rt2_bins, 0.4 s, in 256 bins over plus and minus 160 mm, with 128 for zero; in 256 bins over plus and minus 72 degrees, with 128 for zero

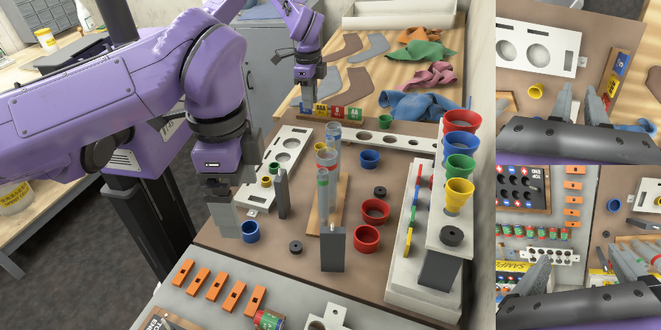R 412 -314 257, 0 0 -100, -13 99 0, 94. L 406 226 107, 0 -1 -100, 16 99 -1, 24. Base. Camera 579 -599 583, -35 70 -63, 93 32 -16

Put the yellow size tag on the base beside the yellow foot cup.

0 128 128 128 128 128 128 0 138 167 116 127 128 128 191 128 128 128
